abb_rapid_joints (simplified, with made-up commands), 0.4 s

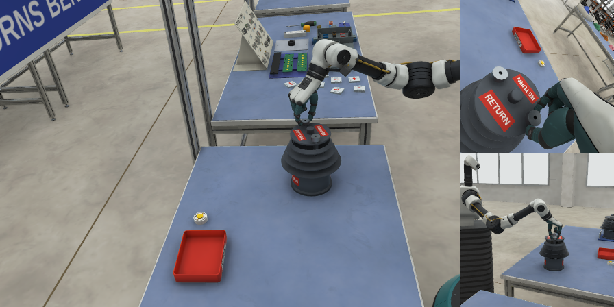R joints 42 52 76 54 -85 -15, 530 -565 224, -1 0 -100, 100 7 -1, 14, tips 14 27 125, 15 68 125, 6 44 63, -10 43 56, -22 41 51. Torso joints 344. Base. Camera 1222 418 923, -32 -77 -56, -88 46 -12
MoveAbsJ [42.1,51.7,76.1,54.0,-85.0,-14.6], v10, fine, tool0;
g_MoveTo 13.8;
Set_thumb [14.5,27.4,124.7];
Set_index [15.0,68.0,125.1];
Set_middle [6.3,44.5,63.0];
Set_ring [-10.0,43.4,55.7];
Set_little [-21.8,41.4,50.8];
Set_torso [344.5];
Set_base [0.0,0.0,0.0];

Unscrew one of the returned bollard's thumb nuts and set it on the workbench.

MoveAbsJ [40.4,41.5,83.1,16.8,-92.1,30.6], v400, fine, tool0;
g_MoveTo 22.6;
Set_thumb [14.7,20.5,123.8];
Set_index [14.9,72.8,126.2];
Set_middle [6.3,43.0,72.3];
Set_ring [-9.9,41.5,60.7];
Set_little [-20.9,39.2,56.0];
Set_base [0.0,-0.1,0.0];
